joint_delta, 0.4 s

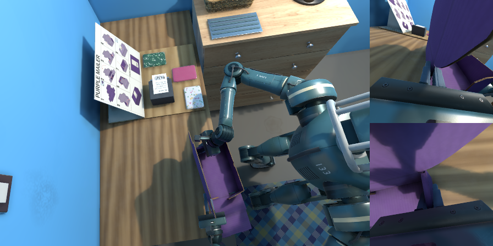R joints 71 42 -80 116 -131 82 -114, 492 -130 809, 49 5 -87, 13 -99 2, 9. L joints 71 47 -96 82 -2 52 -111, 496 82 836, 1 -99 -11, -100 -1 1, 7. Torso joints 274. Base. Camera 546 102 1822, -1 -35 -94, -99 15 -5

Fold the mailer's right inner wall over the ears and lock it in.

R493498502529485531566491 L504497494496494502505499 B500500500
